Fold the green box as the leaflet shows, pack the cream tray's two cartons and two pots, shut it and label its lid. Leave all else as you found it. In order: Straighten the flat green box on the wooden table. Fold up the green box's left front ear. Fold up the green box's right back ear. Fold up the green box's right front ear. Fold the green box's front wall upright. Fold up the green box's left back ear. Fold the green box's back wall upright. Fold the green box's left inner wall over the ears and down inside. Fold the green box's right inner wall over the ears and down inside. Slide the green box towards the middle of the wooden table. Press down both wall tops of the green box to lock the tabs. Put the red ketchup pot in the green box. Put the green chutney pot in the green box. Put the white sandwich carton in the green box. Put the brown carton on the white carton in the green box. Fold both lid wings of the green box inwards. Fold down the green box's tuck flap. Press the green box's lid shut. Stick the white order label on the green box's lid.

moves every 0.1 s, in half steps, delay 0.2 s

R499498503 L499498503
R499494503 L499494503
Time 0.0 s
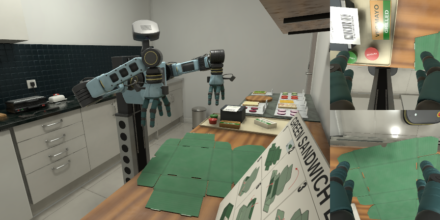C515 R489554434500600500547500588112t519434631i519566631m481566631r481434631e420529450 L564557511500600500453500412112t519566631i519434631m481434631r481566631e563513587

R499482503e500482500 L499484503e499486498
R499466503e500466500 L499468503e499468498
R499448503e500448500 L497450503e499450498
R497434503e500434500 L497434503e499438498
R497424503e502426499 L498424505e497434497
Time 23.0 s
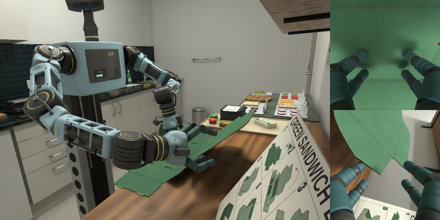C515 R524561375587523543514404523060t519462631i519538631m481538631r481462631e413531391 L508590448521597487552500585059t519538631i519462631m481462631r481538631e506534531

hold
hold
hold
hold
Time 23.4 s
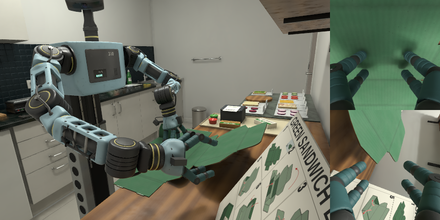C515 R523563370588525540516405525060t518462631i519538631m481538631r481462631e415530392 L508590448521597487552500585059t519538631i519462631m481462631r481538631e506534531

Li500497500
R501500502
hold
R501500502
R501500502
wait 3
R472522517482490495500
R445546533465480489500
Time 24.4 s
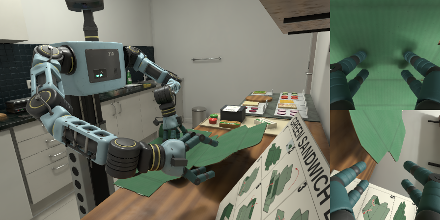C515 R523563370588525540516405526060t518462631i519538631m481538631r481462631e415530392 L508590448522597487552500585060t519538631i519462631m481462631r481538631e506534531

R419566549452472484500
R410572553446468482500e416534498 Li500498500
R407576556446468482500e419528499 Lt501500500
R414572558447468484500
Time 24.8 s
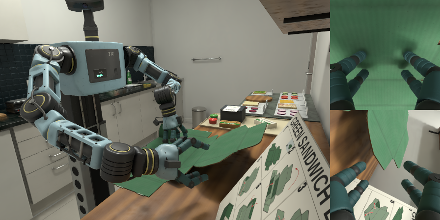C515 R517569373586527542509409539060t518462631i519538631m481538631r481462631e408534391 L508590448521597487552500585060t519538631i519462631m481462631r481538631e506534531

R449552564462476488500
R489528570 Lt500500501
R519508568
R526496565 Li500497501
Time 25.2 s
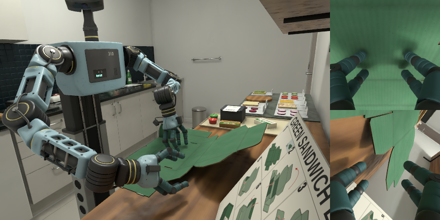C515 R505579381582532547495421561060t518462631i519538631m481538631r481462631e396538391 L508590448522597487552500585060t519538631i519462631m481462631r481538631e506534531

R514478553
R499462542
R488450538
R490448542t501501500e465476480 Lt501500500
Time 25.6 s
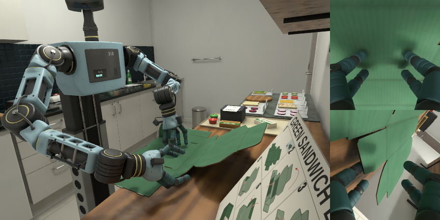C515 R507580392581533549491425566061t518461631i519538631m481538631r481462631e394539393 L508590448522597487552500585060t518538631i519462631m481462631r481538631e505534531

R498452549
R504458555t501502500 Li500497501
R512466558
R520474559t500503500
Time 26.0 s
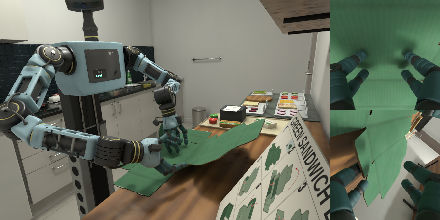C515 R505573398581533548491426566062t519461631i519538631m481538631r481462631e389536390 L508590448522597487552500585060t518538631i519462631m481462631r481538631e506534531

R526486559
R532496558 Lt501499500
R534504553
R535512546 Li500496501
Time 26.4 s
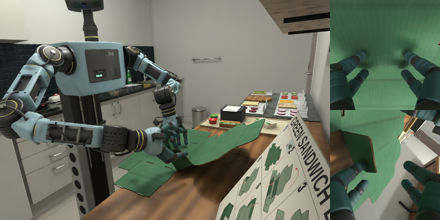C515 R508569406581533549491425566061t519461631i519538631m481538631r481462631e389535389 L508590448521597487552500585060t519538631i519462631m481462631r481538631e506534531

R534520537t499502500e536512513
R533524529
R531526521
R525526517t500499500
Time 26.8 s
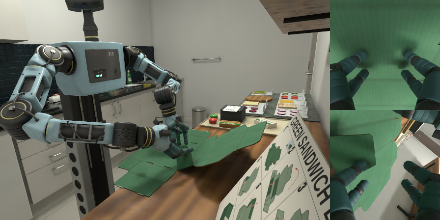C515 R513570414581533549491425566059t519463631i519538631m481538631r481462631e393537390 L508590448521597486552500585059t519538631i519462631m481462631r481538631e506534531

R518518512t500499500
Lt500500501
Rt500499500
Li500497500
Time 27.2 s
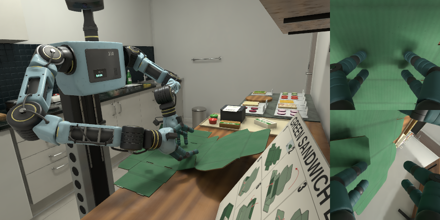C515 R517574417581533549490425566059t518463631i519538631m481538631r481462631e398539393 L508590448521597486552501585059t519538631i519462631m481462631r481538631e506534531

Rt501498500
hold
hold
hold
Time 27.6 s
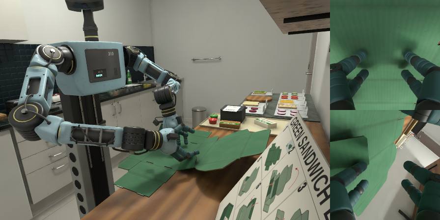C515 R518574417581533549491425566059t518463631i519538631m481538631r481462631e399539393 L508590448521597487552500585059t519538631i519462631m481462631r481538631e506534531

R498496501
R488476507
R473450514
R454420514t500499501
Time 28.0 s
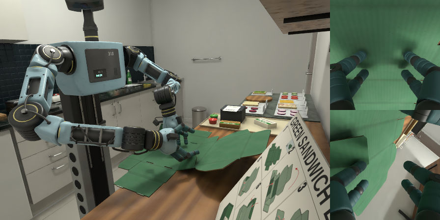C515 R517574417581533549491425566060t519462631i519538631m481538631r481462631e399539393 L508590448522597487552500586059t519538631i519462631m481462631r481538631e505534531

R438406508e436438454
R435428502e436446465
R437464501t500501500e443464479
R444496501503496503500
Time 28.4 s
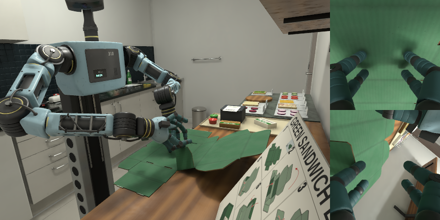C515 R510563418581533548491426566061t519461632i519538631m481538631r481462631e392533388 L508590448522597487552500586059t519538631i519462631m481462631r481538631e505534531

R447514499502496505500
R449520498504494509500
R451522498505494511500
R453524497505494511500
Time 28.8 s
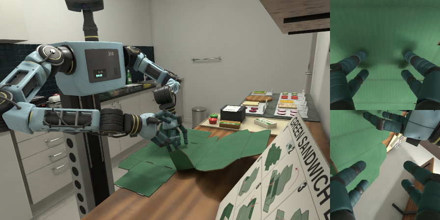C515 R501561418580534550492425565060t519462632i519538631m481538631r481462631e383528385 L508590448522597487552500586059t519538631i519462631m481462631r481538631e506534531

R453524497507494512500
R453524497506492515500
R453524497506492515500 Lt500501500
R451522498507492516500
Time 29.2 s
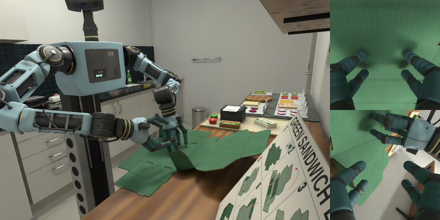C515 R494565417576537553494422563060t519462632i519538631m481538631r481462631e378527385 L508590448522597487552500586059t519538631i519462631m481462631r481538631e505534531

R451522498507492516500
R447520499507492516500
R445520500507492516500 Li500496501
R443520499507492516500
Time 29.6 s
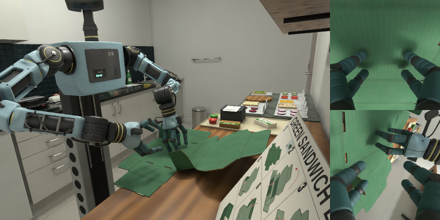C515 R486569416570542558499420560060t519462632i519538631m481538631r481462631e374525385 L508590448521597487552500586060t518538631i519462631m481462631r481538631e505534531

R439520501508492518500 Lt501500501
R438518499510492517500
R436518500509492516500
R439518501509492516500
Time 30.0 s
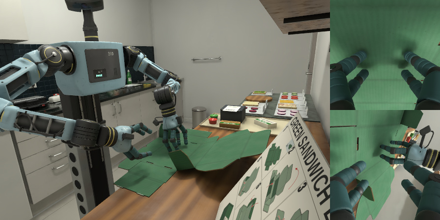C515 R478572416565545561503418557060t519462632i519538631m481538631r481462631e370521385 L508590448521597487552500586059t518538631i519462631m481462631r481538631e506534531

R439518501506492515500
R444520501506492515500
R445522500506492515500
R447524499506492513500 Li500495500
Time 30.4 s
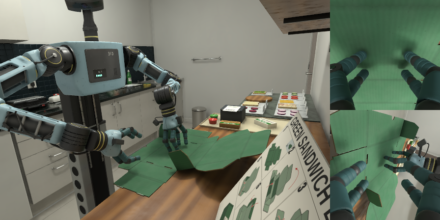C515 R467575416558547566509415553060t519462632i519538631m481538631r481462631e366518384 L508590448522597487552500585059t519538631i519462631m481462631r481538631e506534531

R452526499506494513500
R454530499506494513500
R460534498506494513500
R462538497506494513500 Lt500501500
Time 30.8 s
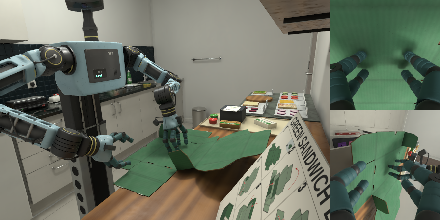C515 R459578416553549570512415551060t519462632i519538631m481538631r481462631e363515385 L508590448522597487552500585059t519538631i519462631m481462631r481538631e506534531

R466540497505494511500e506508499
R470542496505494511500
R478542499505494511500
R497530519
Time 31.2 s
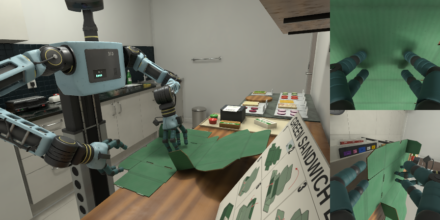C515 R453584415547550573516414548060t519462632i519538631m481538631r481462631e363516385 L508590448522597487552500585060t519538631i519462631m481462631r481538631e506534531

R517516543
R530504559
R535492559
R526474545
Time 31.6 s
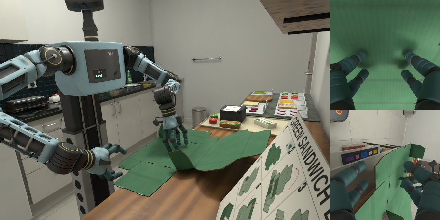C515 R451589417543550575519414547060t519462632i519538631m481538631r481462631e365519385 L508590448522597487552500586060t519538631i519462631m481462631r481538631e506534531

R517456530
R513444525
R516440526
R520444535500500500500
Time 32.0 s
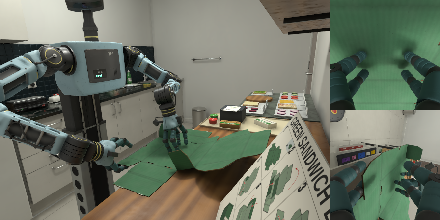C515 R455585425543551575519414547060t519462632i519538631m481538631r481461631e366520385 L508590448522597487552500586060t519538631i519462631m481462631r481538631e506534531

R525450542
R528462549r500503500
R532472552
R533484555
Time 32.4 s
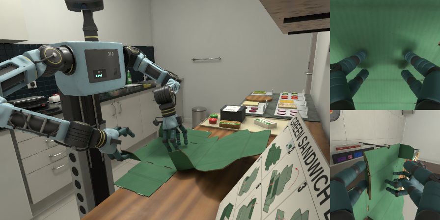C515 R458577430543551575520414547060t519462632i519538631m481538631r481460631e366517384 L508590448522597487552500586060t519538631i519462631m481462631r481538631e506534531

R533496555r500504500
R532506554
R529516551
R526522543e530530504
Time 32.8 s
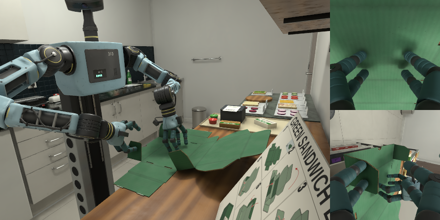C515 R463575437543551575520414547060t519462632i519538631m481538631r481461631e369520384 L508590448522597487552500586060t519538631i519462631m481462631r481538631e506534531

R521526537 Lt500500501i500494501
R517530530t499500499r500499500
R513530525
R510522517t499500499
